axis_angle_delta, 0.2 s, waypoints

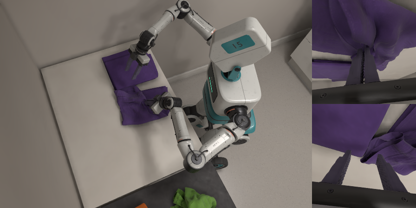R 575 -142 925, 35 22 -91, -53 85 0, 60. L 482 15 861, 47 -44 -77, 69 72 0, 3. Base. Camera 560 737 2243, -8 -45 -89, -100 6 6

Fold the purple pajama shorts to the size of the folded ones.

right position: -1.0 -0.4 0.1; rotation: -0.44 0.86 -0.27 1.9
left position: 0.0 0.0 0.0; rotation: -0.01 -0.10 -1.00 0.3; gripper: 0.2
base: 0.0 0.0 0.0
